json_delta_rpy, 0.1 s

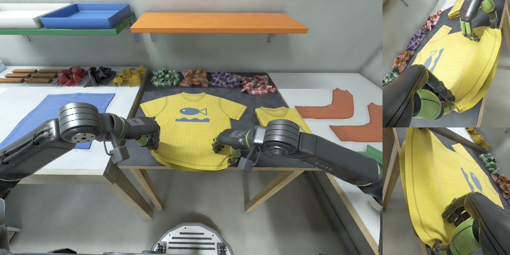R 372 -109 16, 2 1 -100, 70 71 3, 45, tips 15 13 124, 21 74 125, 4 73 125, -12 72 122, -28 76 109. L 367 128 72, 5 -5 -100, -71 70 -8, 0, tips 13 -40 125, 22 -49 125, 2 -49 125, -12 -47 122, -27 -49 109. Base. Camera 99 2 472, 66 1 -75, 2 -100 0

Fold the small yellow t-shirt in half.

{"right": {"grip": 0.43, "index": {"index_x": 0.0, "index_y": -1.4, "index_z": 0.1}, "middle": {"middle_x": 0.0, "middle_y": -1.3, "middle_z": 0.0}, "ring": {"ring_x": 0.0, "ring_y": -1.7, "ring_z": 0.0}, "little": {"little_x": 0.0, "little_y": -2.1, "little_z": 0.0}}}
